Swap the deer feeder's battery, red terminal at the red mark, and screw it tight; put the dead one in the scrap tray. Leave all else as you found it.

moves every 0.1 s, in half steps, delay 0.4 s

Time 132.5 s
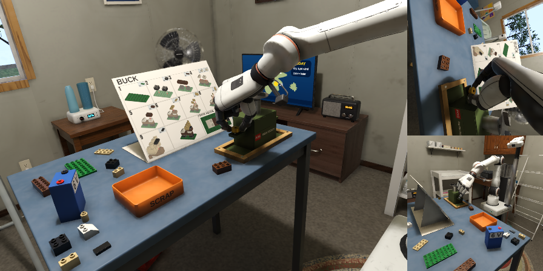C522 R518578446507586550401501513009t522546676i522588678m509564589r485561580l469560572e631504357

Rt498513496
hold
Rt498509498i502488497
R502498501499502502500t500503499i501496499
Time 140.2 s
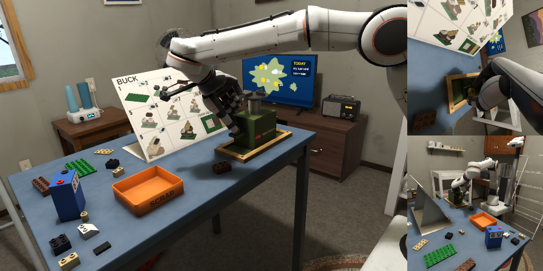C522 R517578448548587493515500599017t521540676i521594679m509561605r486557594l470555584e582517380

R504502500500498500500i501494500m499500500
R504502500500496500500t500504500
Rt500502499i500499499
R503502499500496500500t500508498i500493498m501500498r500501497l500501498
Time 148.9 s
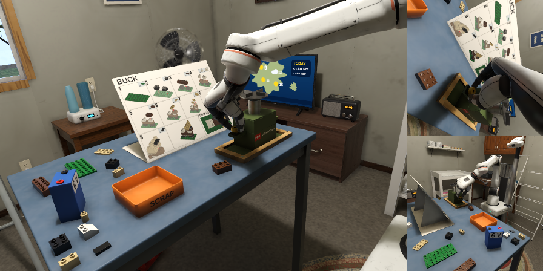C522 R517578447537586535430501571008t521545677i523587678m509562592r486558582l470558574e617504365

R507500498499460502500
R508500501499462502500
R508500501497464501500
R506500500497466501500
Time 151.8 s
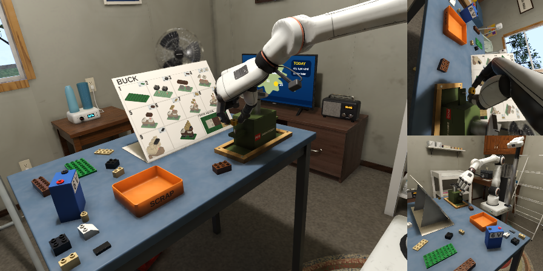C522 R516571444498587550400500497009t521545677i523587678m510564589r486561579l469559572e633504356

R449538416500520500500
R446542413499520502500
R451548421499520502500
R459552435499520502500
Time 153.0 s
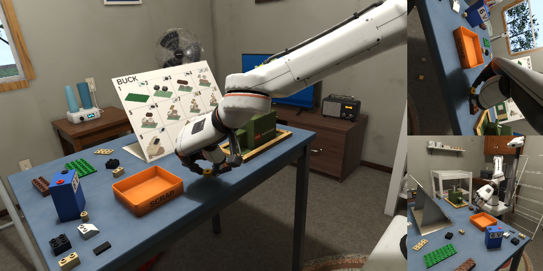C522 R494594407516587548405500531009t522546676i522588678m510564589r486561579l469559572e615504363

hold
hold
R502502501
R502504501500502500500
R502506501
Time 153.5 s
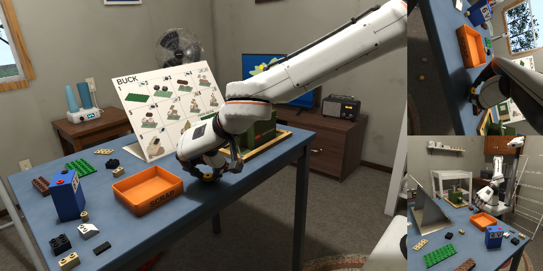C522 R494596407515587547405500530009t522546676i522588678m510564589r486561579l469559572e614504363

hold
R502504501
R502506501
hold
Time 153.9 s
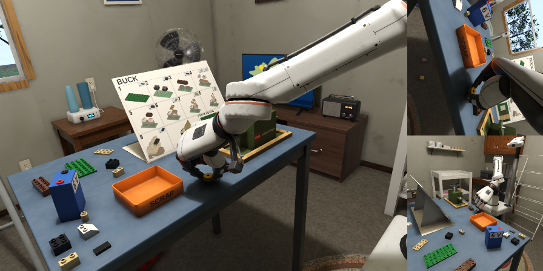C522 R494596407516587547405500531009t522545676i522587678m510564589r486561579l469559572e614505363

R503504499
R503504499
R502506501
R502502501
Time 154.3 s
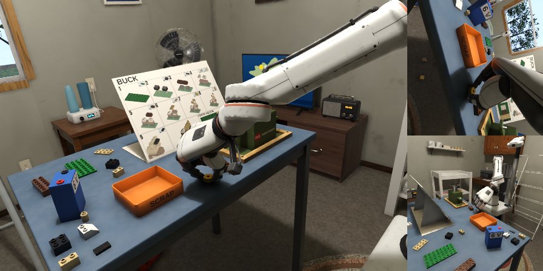C522 R494597407516587547405500531009t522545676i522587678m510564589r486561579l469559572e614505363

hold
hold
hold
hold
hold
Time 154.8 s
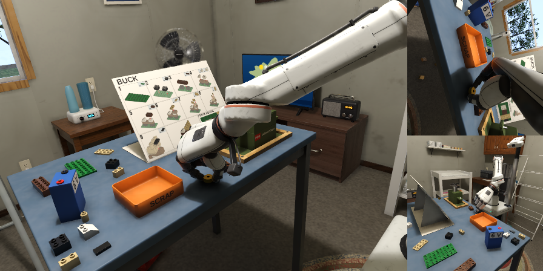C522 R494597407516587547405500531009t521545676i522587678m510564589r486561579l469559572e614505363

Rt501510498i501490498
Rt500502500i500498500
Rt500499500i500501500
Ri500501499
Rt500498499i500502499
R502498501i500502500
R502488501t501493500i500507500m500500503r500499502l500499502
R502478501t501488500i500512500m500496506r500496505l500499505
R503474503t500485500i499515500m499498510r500497509l500498504
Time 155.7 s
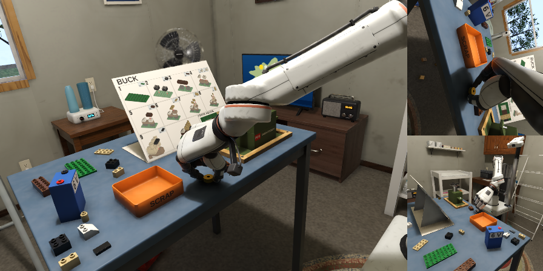C522 R494597407516587547405500531012t521543677i522589678m510564589r486561579l469559572e614505363

R506470507499502502500t500485500i500515500m499500509r500499505l501498507
R514464518496506505500i500510500m500501508r500500503l501499504
R525458531492510505500m500501506r500500503l500501504
R536448550488512508500m500500504l501500502
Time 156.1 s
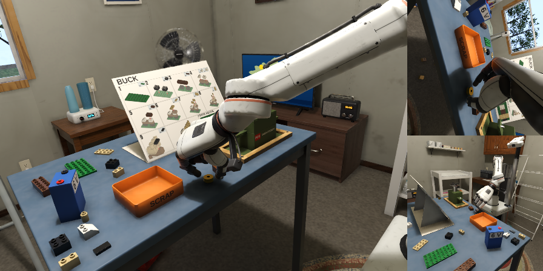C522 R494594407516587547405500531026t522533676i522600678m510561594r486558584l469558576e615504363

R545440562486514509500r500500503l501500502
R549436568486518509500r500500503
R553434569486518509500r500500503l500499502
R553434569486518509500
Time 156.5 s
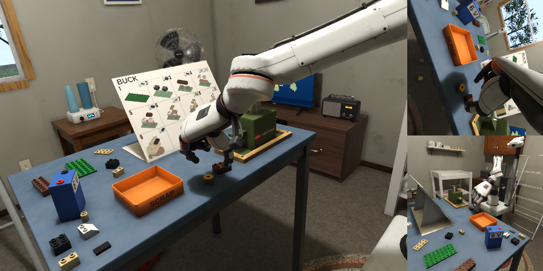C522 R498586412515589542407499536045t522521676i521612678m509562604r486557590l469557582e619504363

R554432572486518509500
R553434574486518508500l501500500
R554434572486518508500
R555434575486520509500
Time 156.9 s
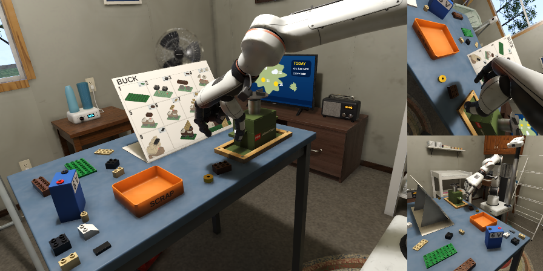C522 R508572426512595530412496547045t521521676i521612678m509562605r486557593l469556584e628504361

R556438573486520509500
R557442575486518508500
R557446575488518508500
R551460569489516506500
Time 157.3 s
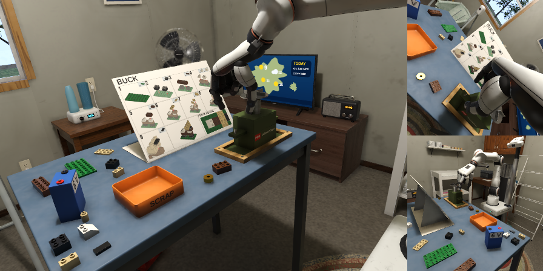C522 R519557441508598517419497559045t521521676i521612678m509562605r486557594l470556584e630504358

R544478558490514505500
R531500542492510503500
R519514524497506503500
R509514510
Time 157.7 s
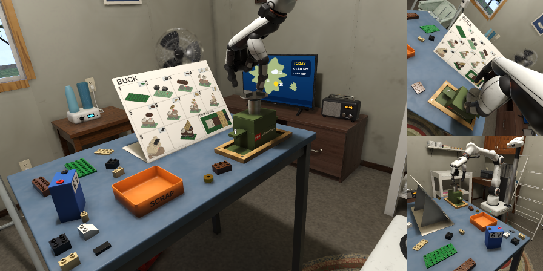C522 R529546454503600507427498569045t521521676i521612678m509562605r486557594l470556584e627504359

R504506501500502500500
hold
hold
hold
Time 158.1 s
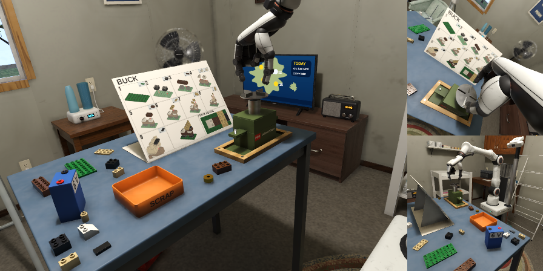C522 R536545464499600500433500574045t521521676i521612678m509562605r486557594l470556584e624504362

hold
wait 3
R501504498
hold
hold
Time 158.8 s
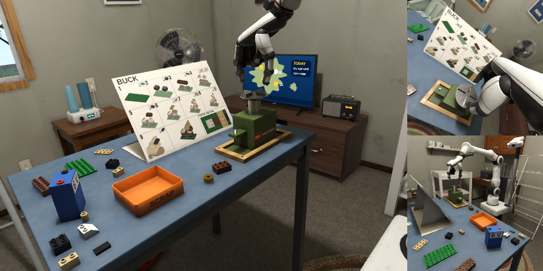C522 R536545464500600500433500574045t521521676i521612678m509562605r486557594l470556584e624504362

hold
Rt500499501i500502501m500500501
Rt500491502i501511502m499501516r500498507l500499502
Rt500479502i504521502m498516545r499501534l502495518
Rt500471499i507529499m497556565r496538570l498512553
Rt500475497i505519498m498575551r496585566l492558565
Rt500486497i504512497m499558520r498579535l487585539
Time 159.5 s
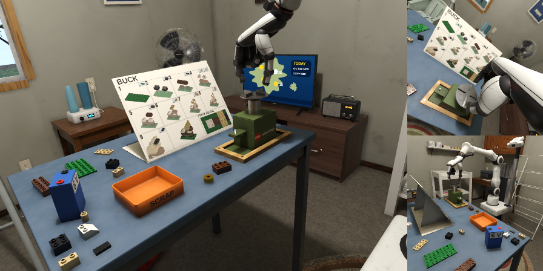C522 R536545464500600500433500574047t521520677i521614679m509561607r486557594l470556585e624504362

Rm500531501r500549505l493567505
Rm500515499r500519498l499531492
Rl501513494
R501510496t500505501i500494501m500490500r500493499l501496502
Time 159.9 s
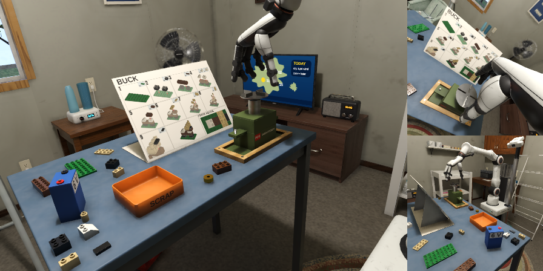C522 R536545464500600500433500574127t521488676i528643678m506627679r482618674l464593654e624504362

R498524493t500511501i500488501m500488500r500488500l500492504
R497544492t500515501m500489500r500488500l500492504
R498558495t500511500i500495498m500495500
R500570496t500505500i500500499m500495500r500495500
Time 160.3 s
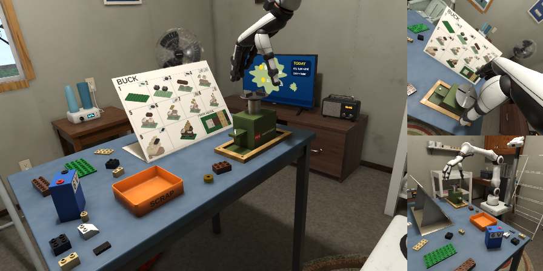C522 R536545464500600500433500574137t521485675i530647677m506648678r482649673l460643648e624504362

R501572498500502500500i500497500
R503572499t500505500i500498500m500499500
R502568501t500501500m500499500
R503556499502500501500t500499500i500499500
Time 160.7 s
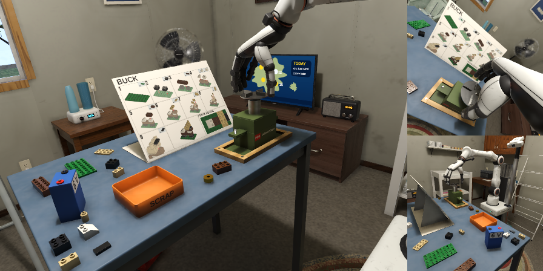C522 R535555462500600500433500574112t522501677i529634678m506634678r482634673l461634652e626504361

R503544499
R501526498
hold
hold
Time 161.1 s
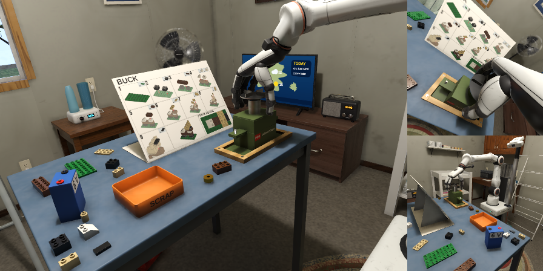C522 R535569462500600500434500575107t522503677i529632678m506631678r482632673l461634652e626504360

R502500501
hold
hold
Rt500502500i500498500m500497500r500497500l500499500
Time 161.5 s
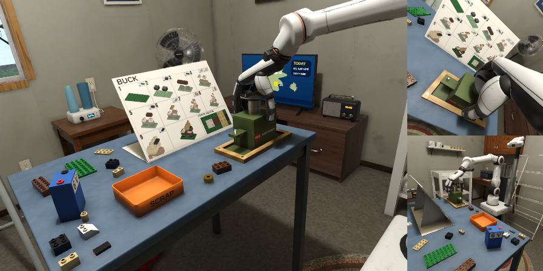C522 R535574462500600500434500575108t521502677i529632678m506631678r482632673l461634652e626504360

Rt500505500i500496500m500495500r500495500l500497501
Ri500496500m500495500r500495500l500499501
Rt500505500i501496500m500495500r500495500l500495502
Rt500504500i501496500m500495500r500495500l500489502
Rt500504500i500496500m500495500r500495500l500496501
Rt500504500i500495500m500500499r500495500l500497500
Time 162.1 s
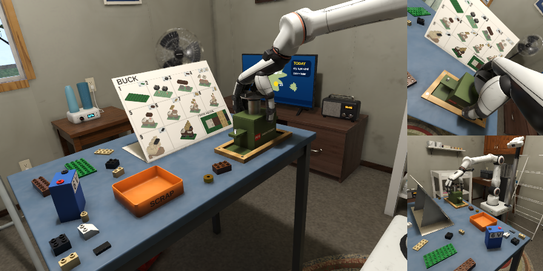C522 R535574462500600500434500575102t521505677i529629678m506627678r482628673l461632653e626504360

Rt500504500i500495500m500501500r500499500l500496500
Rt500504500i500495500r500501500
Rt500504500i500501500l500497500
Rt500504500i500498500m500498500r500499500l500501500
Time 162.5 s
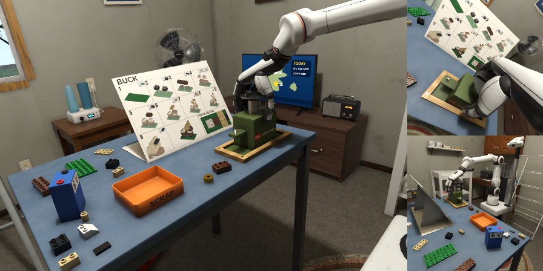C522 R535574462500600501434500575093t522510677i530624678m506623678r482623673l461623655e626504360

Rt500513500i500492500m500495500r500498500
Rt501522498i499486499m500493499r500497500
Rt501524497i499486499r500496500
Rt501526497i499484499m500492499l500498500
R502490501l500497500
R503478499i500484499
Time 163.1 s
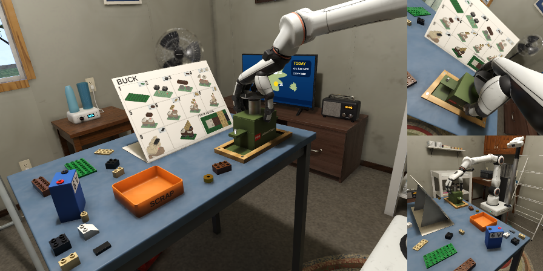C522 R535574462500600500434500575086t521515677i530621678m506622678r482622673l461620655e626504360

R501468498r501496500
R501462498
R502458501
R502456501
R503466499
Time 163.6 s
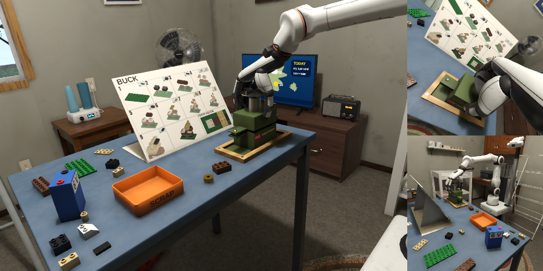C522 R535571462500600500434500575085t521515677i530621678m506621678r482622673l461618655e626504360

R501476498
R501488498
hold
hold
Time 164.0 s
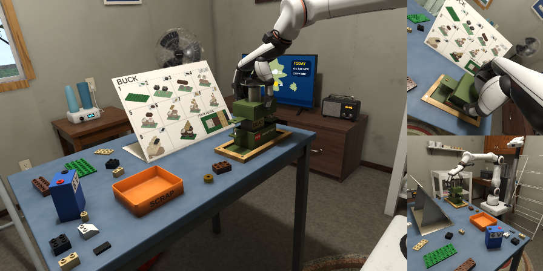C522 R535563462500600501434499575085t522515677i530621678m506621678r482621673l461617655e626504360

R491486495500494500500
R477474487500486500500
R454478476500478500500
R430492465500474500500
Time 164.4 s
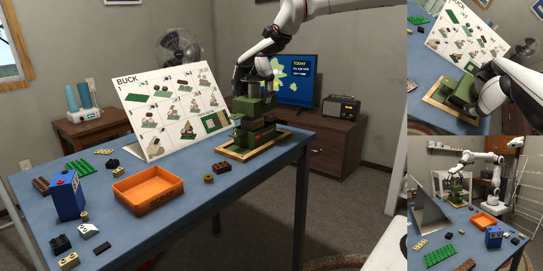C522 R535560462500600500434500575085t522515677i530621678m506621678r482621673l461617655e626504360

R412508456500470500500
R407516452500466500500
R404524448499464502500
R405528451499464502500
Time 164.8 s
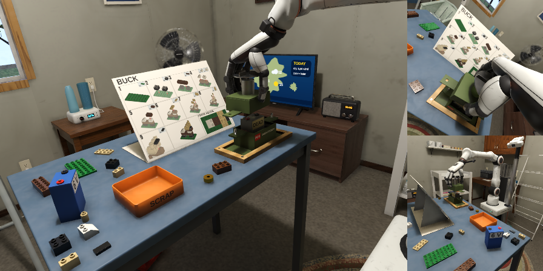C522 R528556458500600500425500566085t522515677i530620678m506621678r482621673l461617655e625504362

R407532452499466502500
R405538451499466504500
R413546454499466504500
R420554458499466504500
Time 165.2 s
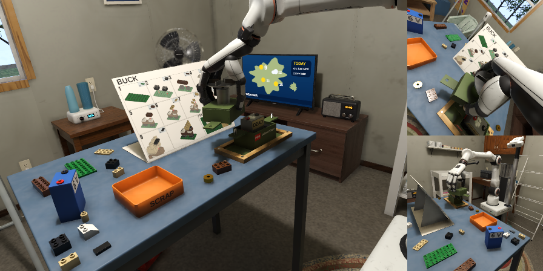C522 R507560448502600501411501545085t522515677i530620678m506621678r483621673l461617655e618504368

R442564471499470504500
R470568484499476504500
R490564494500486504500
R499558497
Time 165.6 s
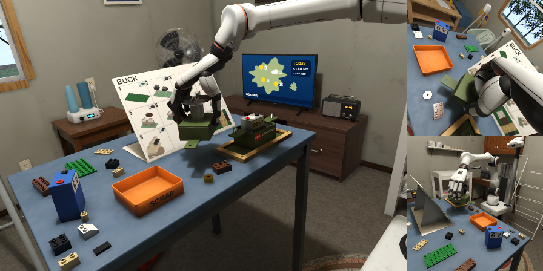C522 R487569438502600501402502520085t522515677i530620678m506621678r483621673l461618655e606507375

R502548501
R504534501
R504520501
hold
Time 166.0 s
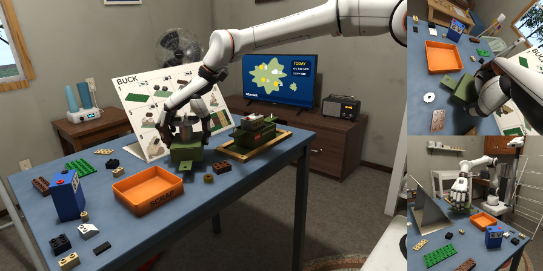C522 R480583435501600501400501505085t522515677i530620678m506621678r483621673l461618655e599510380

hold
hold
hold
hold
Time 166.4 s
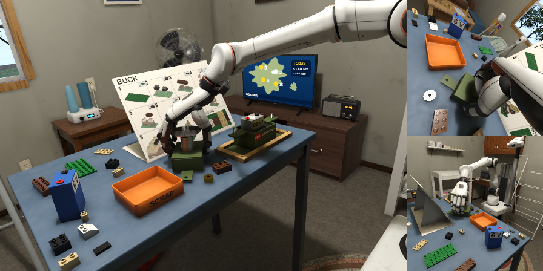C522 R480590435500600501400500505085t522515677i530620678m506621678r483621673l461618655e598510380

R504496500
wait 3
R503502499
R503504499
R503506499
R502508501
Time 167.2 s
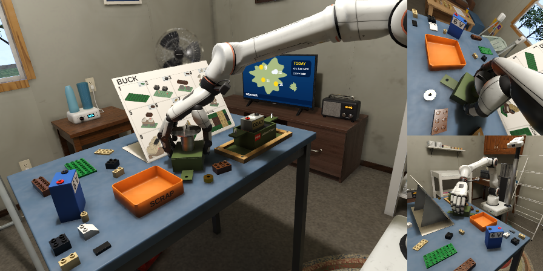C522 R481590435500600501400500506085t522515677i530620678m506621678r483621673l461618655e599510380

R502508501
R502508501r499496500
R503498499
hold
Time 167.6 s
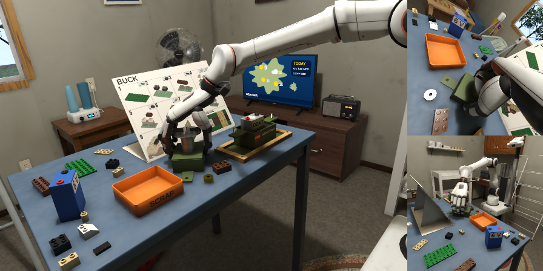C522 R481591435500600501400500506085t522515677i530620678m506621678r483621673l461618655e599510380

hold
hold
hold
hold
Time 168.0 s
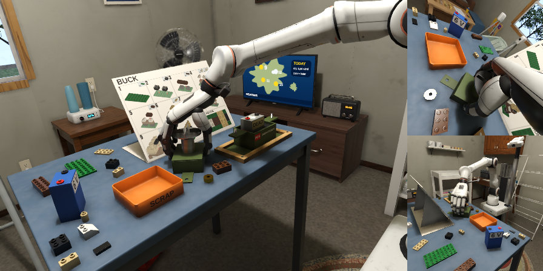C522 R481592435500600501400500506085t522515677i530620678m506621678r482621673l461618655e598510380

R502502501t500518499i500489500m501495500r500497500
Rt500505500i500497500m500499500r500499500
Rt500499500i500501500m500501500r500501500l500501500
Rt500499500i500501500m500502500r500502500l500502500
R504500500t500499500i500502500m500502500r500502500l500503500
R503496499t500498500i500502500m500503500r500503500l500503500
R503480499t500493500i500506500m500506500r500506500l500508499
R503462499t500488500i500511500m500510500r500511500l500513497
R503442499t499490500i500508500l500511497
R502430501m500503500r501504500
R503424499
